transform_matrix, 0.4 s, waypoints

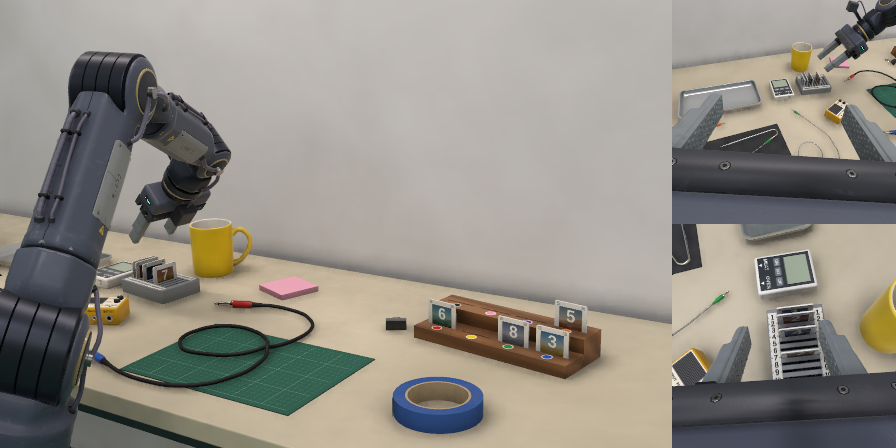R 645 -88 920, 37 61 -71, 86 -51 1, 62. L 429 301 1115, 70 -64 -31, -68 -73 -2, 110. Base. Camera -834 -781 1334, 94 23 -25, 23 -97 -3
right matrix: 0.358 0.857 0.370 0.645 0.608 -0.515 0.605 -0.088 0.709 0.008 -0.705 0.920; gripper: 0.062
left matrix: 0.211 -0.682 0.700 0.429 -0.228 -0.731 -0.643 0.301 0.950 -0.024 -0.310 1.115; gripper: 0.110
base: 0.000 0.000 0.000

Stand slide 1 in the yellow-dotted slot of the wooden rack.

right matrix: 0.345 0.879 0.328 0.675 0.631 -0.476 0.613 -0.074 0.695 -0.004 -0.719 0.904
left matrix: 0.211 -0.682 0.700 0.428 -0.228 -0.731 -0.643 0.300 0.951 -0.024 -0.310 1.115
